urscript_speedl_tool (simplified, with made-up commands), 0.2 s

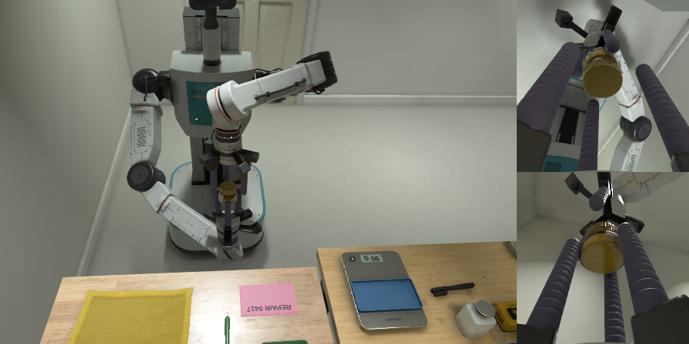R -44 728 699, 0 -100 0, 84 0 54, 50. L -44 695 699, 0 99 -11, -76 -7 -65, 73. Camera 777, 4 67 74, 100 -5 0

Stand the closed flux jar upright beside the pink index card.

right: speedl(in_tool([0.000, 0.000, 0.000, 0.00, 0.00, 0.00]), a=5)
right: rq_move(168)
left: speedl(in_tool([0.007, 0.008, -0.007, -0.57, 0.58, 0.43]), a=5)
left: rq_move(94)
